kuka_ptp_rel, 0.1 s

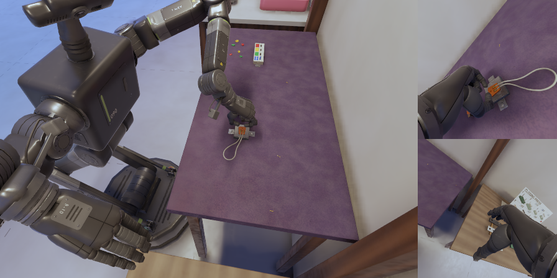R joints 6 85 52 129 -85 102 -144, 332 -379 1055, 0 0 -100, 100 0 0, 96, tips 15 -12 123, 21 106 124, 4 106 125, -13 107 122, -28 104 102. L joints 120 31 -122 120 58 -73 100, 485 127 829, -1 13 -99, -100 -8 0, 6, tips 17 -32 106, 18 -62 108, 6 -43 73, -10 -40 66, -22 -39 59. Torso joints 190. Base. Camera 540 -454 1480, -19 59 -78, 96 26 -3

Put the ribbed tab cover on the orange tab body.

R: PTP_REL {A1 -0.10, A2 -0.06, A3 -0.11, A4 0.08, A5 -0.12, A6 -0.09, A7 0.02}
L: PTP_REL {A1 0.51, A2 3.09, A3 -0.56, A4 1.09, A5 -0.54, A6 1.11, A7 -1.16}
L: GRIP(11.7)
L: SET_thumb({thumb_x -0.5, thumb_y 4.4, thumb_z 0.5})
L: SET_index({index_x -0.5, index_y -4.3, index_z 0.1})
